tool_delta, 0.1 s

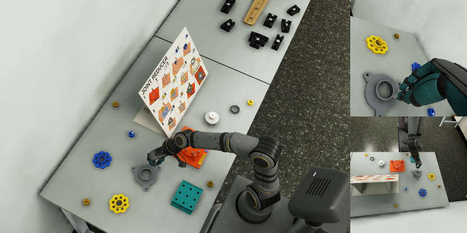R -12 1473 641, -1 100 0, -100 -1 -5, 1, tips 13 33 105, 18 47 105, 3 45 106. Base. Camera 1598, 4 86 51, 100 -4 0

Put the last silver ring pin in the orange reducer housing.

R456431500500500500499t500502499i500499500m500499499 B500500500
